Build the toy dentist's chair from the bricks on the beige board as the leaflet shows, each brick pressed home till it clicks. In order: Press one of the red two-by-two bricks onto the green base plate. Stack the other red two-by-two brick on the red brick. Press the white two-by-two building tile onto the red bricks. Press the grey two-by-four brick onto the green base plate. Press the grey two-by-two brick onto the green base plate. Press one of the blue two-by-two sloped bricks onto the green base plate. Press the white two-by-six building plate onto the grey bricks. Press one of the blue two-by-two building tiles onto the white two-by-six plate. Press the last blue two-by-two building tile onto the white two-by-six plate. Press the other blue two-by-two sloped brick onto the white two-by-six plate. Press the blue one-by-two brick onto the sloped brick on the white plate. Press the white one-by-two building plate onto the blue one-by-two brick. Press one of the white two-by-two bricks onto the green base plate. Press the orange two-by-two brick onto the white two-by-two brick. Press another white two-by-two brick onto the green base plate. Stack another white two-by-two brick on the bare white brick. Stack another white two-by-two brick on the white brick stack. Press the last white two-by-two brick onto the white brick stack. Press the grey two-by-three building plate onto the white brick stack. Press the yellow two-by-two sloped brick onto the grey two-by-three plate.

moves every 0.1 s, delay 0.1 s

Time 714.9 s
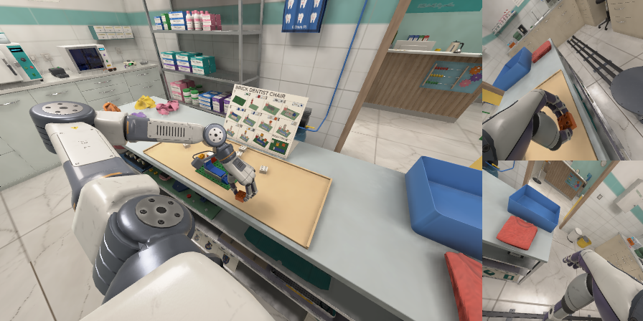C540 R634553179500600500579500562096t515488623i521606624m504606625r487607622l472604602e584562116 L500610343500600500413500549025t515473624i524433625m506433625r490460560l479460554e406543332 E552539

hold
hold
Lr500499498l500499498
L499499504500494500500
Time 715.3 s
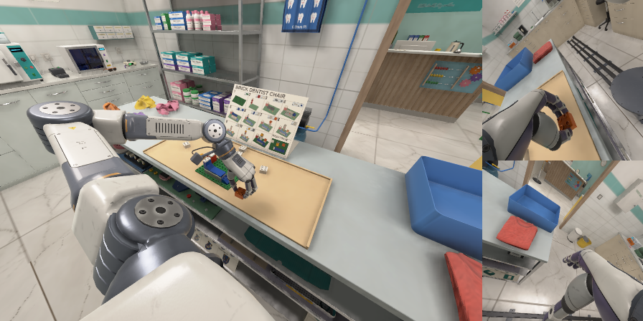C540 R634553179500600500579500562096t515488623i521606624m504606625r487607622l472604602e584562115 L500610343500600500413500549025t515473624i524433625m506433625r490459557l478459552e406543332 E552539

L498495511500483500500
L496494520500473500500t504467486i497518494m500517493r499499499
L494494528500470500500e491490486
L493496533500470500500
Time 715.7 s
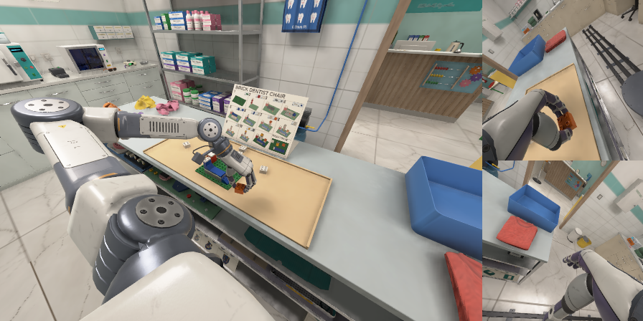C540 R634553180500600500579500562096t515488623i521606624m504606625r487607622l472604602e584562116 L499608351500600500402500520025t515473624i523433625m506433625r490458556l478458551e403540327 E552539

L493498535500470500500
L493499536500470500500
L493500535501470500500
L493501535501470500500
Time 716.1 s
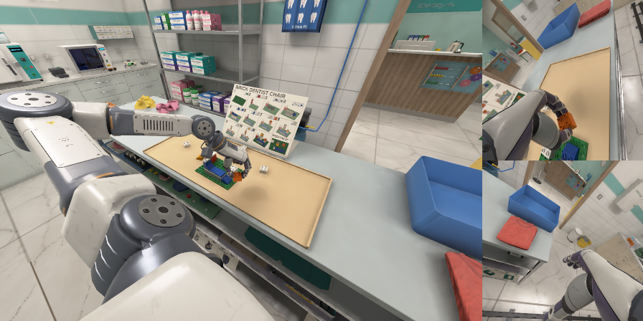C540 R634552179500600500579500562096t515488623i521606624m504606625r487607622l472604602e584562115 L496607365500600500402500479025t515473624i523433625m506433625r490458556l478458551e403535325 E552539

L493502535501470500500
L493504534500470500500
L493506535500469500500e507499509
L494509530500470501500
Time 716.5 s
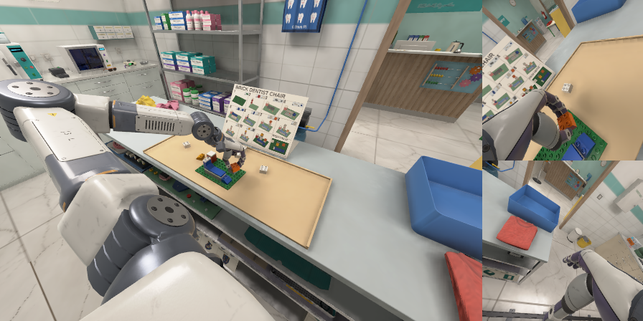C540 R634552180500600500579500562096t515488623i521606624m504606625r487607622l472604602e584562116 L493609379500600499419500441025t515473624i523433625m506433625r490458556l478458551e406532327 E552539

L496511522500470501500
L497509513501476501500
L500504506501486500500
hold
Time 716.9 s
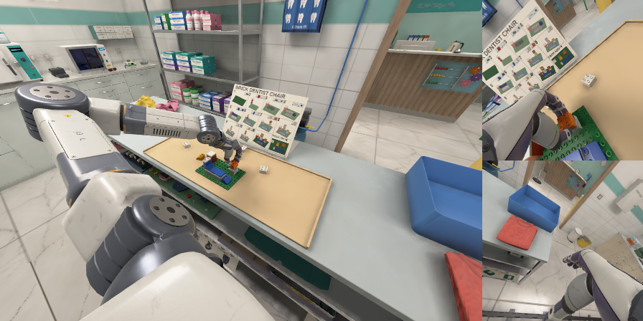C540 R634553179500600500579500562096t515488623i521606624m504606625r487607622l472604602e584562115 L492612385499600500442499419025t515473624i523433625m506433625r490458556l478458551e408535331 E552539

hold
hold
L500505499501501500500
L500509498501502500500
L499508498501501500500
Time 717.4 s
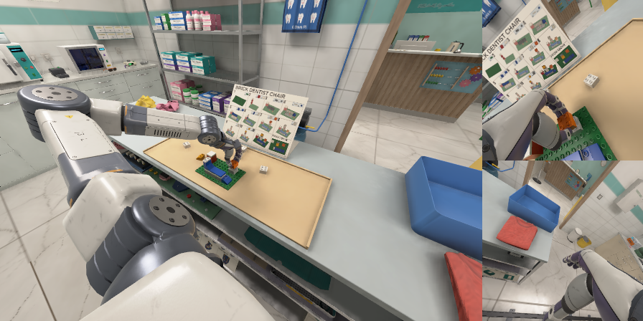C540 R634553179500600500579500562096t515488623i521606624m504606625r487607622l472604602e584562115 L492613385500600501442500419025t515473624i523433625m506433625r490458556l478458551e408536331 E552539

L498504499
L498501500500501500500
L499501501500503500500
L499502502500500500500
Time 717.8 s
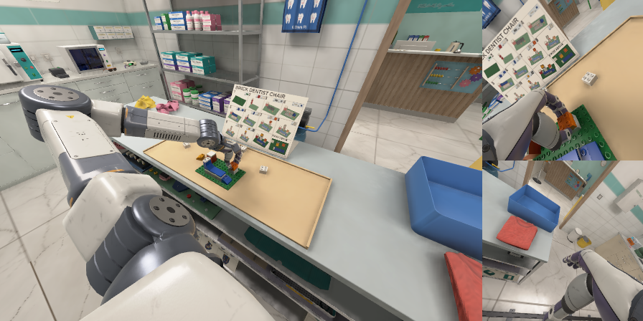C540 R634553180500600500579500562096t515488623i521606624m504606625r487607622l472604602e584562116 L492614385500600501440501420025t515473624i523432625m506433625r490458556l478458551e408535331 E552539

L500502502500497500500t503466486i499519494r500499500
L501501501500498500500
L502501501500502500500
L502501500
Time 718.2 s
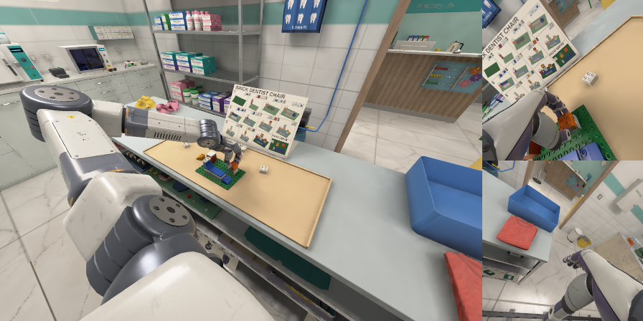C540 R634553180500600500579500562096t515488623i521606624m504606625r487607622l472604602e584562116 L492615385500600501441501419025t515473624i524433625m507433625r490457556l478458551e408536332 E552539

L501501499500500500500
Lt503467486i497518494
L500503500
L499508500t503468487i497517494m499516493
